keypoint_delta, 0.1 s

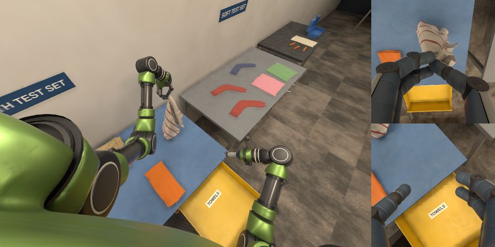R 255 700 301, -21 85 48, 98 15 16, 63, tips 0 -41 145, 12 39 146, -12 39 146. L -117 594 614, 0 100 0, 82 0 57, 0, tips 0 4 142, 12 -6 144, -12 -5 144. Base. Head 20 55. Camera 1823, 0 82 57, 100 0 0

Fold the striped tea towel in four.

R500508497486486509491481531t500499500i500502500m500501500 L509494484501500498499500500t500478486i500517491m500516491 B500500500
